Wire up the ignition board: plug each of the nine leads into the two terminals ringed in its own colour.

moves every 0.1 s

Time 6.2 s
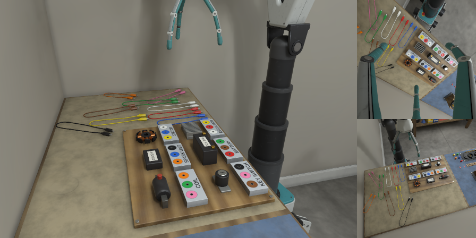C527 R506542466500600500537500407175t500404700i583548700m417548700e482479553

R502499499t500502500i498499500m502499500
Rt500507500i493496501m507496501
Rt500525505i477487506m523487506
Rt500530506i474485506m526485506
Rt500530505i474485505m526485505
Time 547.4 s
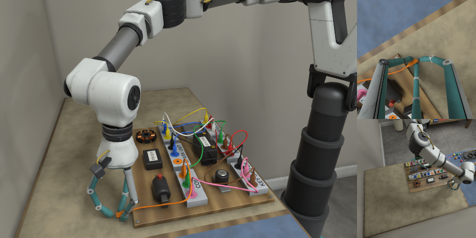C527 R462621365491600497429496571018t500483701i515509700m490505700e491515447

Rt500508498
Rt500508498
Rt500508498m502499499
Rt500507498m504497498
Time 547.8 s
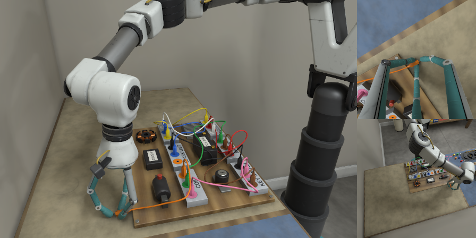C527 R462621365491600497429496571015t500489699i515509700m489508700e491515447

Rm505494498
Rm505492498
Rt500502499m504491497
hold
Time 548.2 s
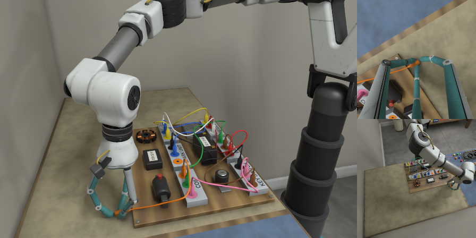C527 R462621365491600497429496571015t500490699i515509700m489508700e491515447

hold
hold
R498499499
R496499498
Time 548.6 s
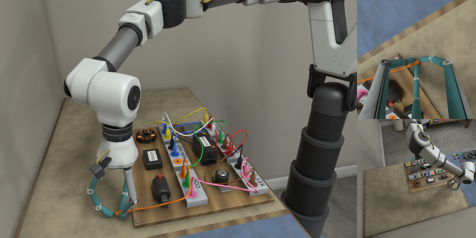C527 R462621365491600497429496571015t500489699i515509700m489506700e491515447

R494500498
R495500498
hold
hold
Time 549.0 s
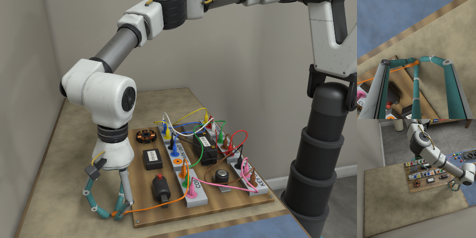C527 R460621365491600497429496571015t500489699i515509700m488506700e491515446

hold
hold
Rt500497499m497502499
R501499500
hold
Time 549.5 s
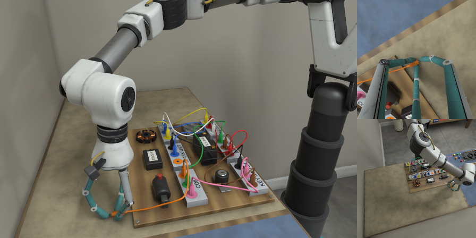C527 R460622365491600497429496571018t500487699i515509700m487507699e491516446

Rt500496500m495503500
Rt500494501m495503501
Rt500494501
Rt500495501
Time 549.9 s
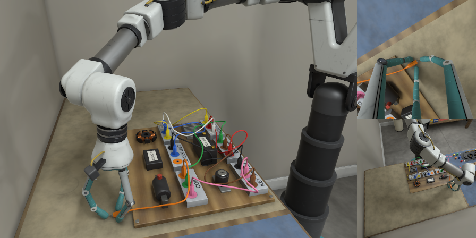C527 R459622365491600497429496571026t500481699i515509700m482510699e491516446

Rm498502501
Rm497503501
Rm496504501
Rm496504500
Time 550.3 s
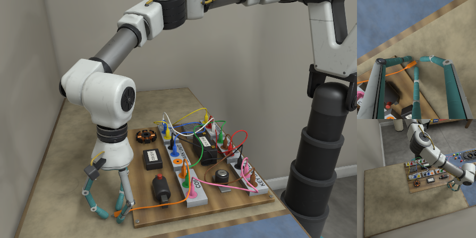C527 R460621365491600497429496571029t500478700i515509700m481511700e491515446

hold
Rm498501500
Rm501498500
R502494500m503496500
R503486500500500502500m502495501
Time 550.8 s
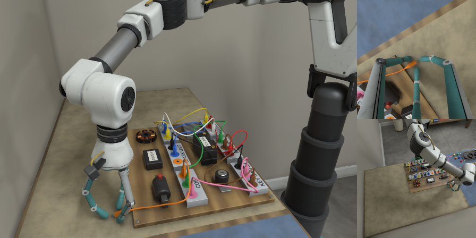C527 R460621365491600498429496571029t500478700i515509700m480512699e491515446

R505479501499500503500m502497500
R508475502499500504500m501500500e495479511
R511477502499500504500m500502500
R512482503499500504500
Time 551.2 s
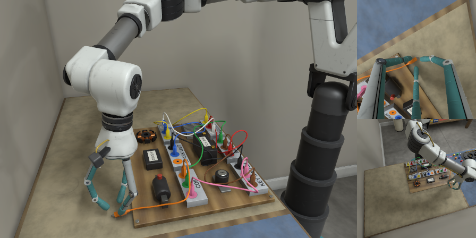C527 R461614365487599496430494571028t500478700i515509700m481510700e489509449

R510489502m499501500
R507493501
hold
hold
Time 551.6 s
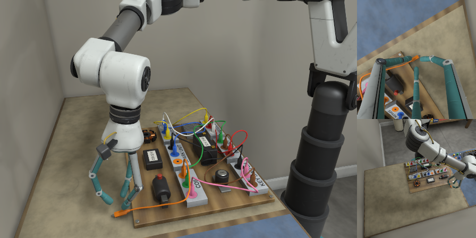C527 R463612365485599496430493571028t500478700i515509700m481511700e489507450

hold
R504508501501502500500
R506517501501504500500
R506522501501504500500
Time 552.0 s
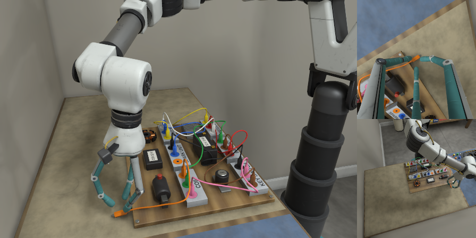C527 R464615366485599497432492572029t500478700i515509700m481511700e489508449

R505520500500503500500
R503514500
R502509500
R500505500
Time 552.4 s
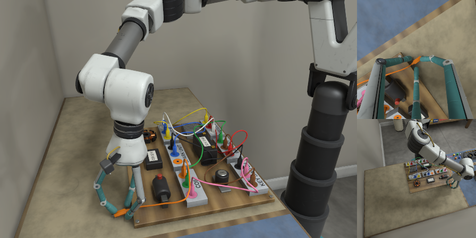C527 R464620366485599497433492574029t500478700i515510700m481511700e490511448

R500504499i500499500
R499505499
R499505499
hold
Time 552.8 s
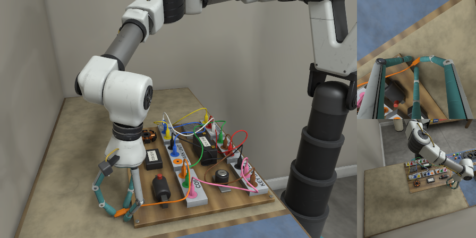C527 R464621365485599497433492574028t500478700i514509699m481511700e490512448

hold
Ri501500501
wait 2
Rt500503501m504498501
hold
Rt500504501
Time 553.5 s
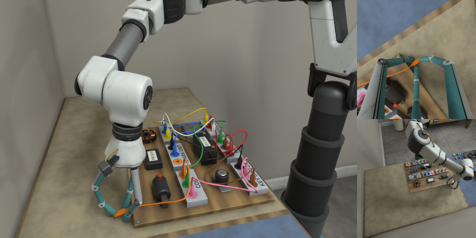C527 R463621365485599497433492574024t500481701i514509698m484509701e490512448

Rt500505499m505497499
Rt500506499i501500500m506497499
Rt500506499m506497499
Rt500504500
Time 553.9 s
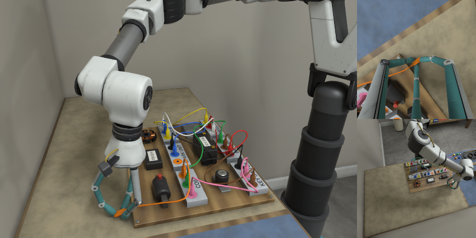C527 R463621365485599497433492574016t500487700i514509698m489507700e490512448

Rt500504500m503498499
Rt500505499i500500501m504497499
Rt500506498m505496498
R501502501t500506498m506495498
Rt500507498
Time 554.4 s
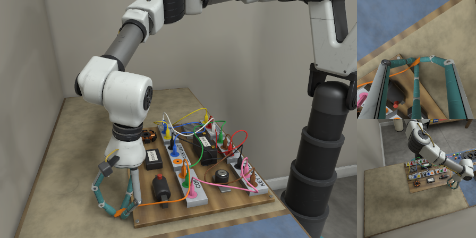C527 R464621365485599497433492574014t500489700i514510698m490506700e490512447

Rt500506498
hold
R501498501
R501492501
